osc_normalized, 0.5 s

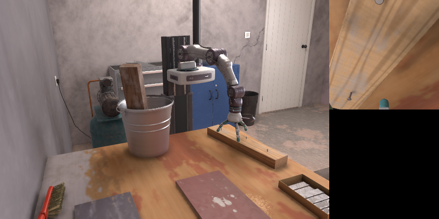R 518 7 60, 0 0 -100, 6 -100 0, 119, tips 0 -85 112, 74 43 113, -74 43 113. Camera 1442 -806 584, -87 40 -30, 43 90 -4

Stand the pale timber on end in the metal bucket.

[-0.005, 0.004, -0.240, 0.000, 0.000, 0.000, -1.00, 0.000, 0.000, 0.000, 0.000, 0.000, 0.000, 0.000, 0.000, 0.000]
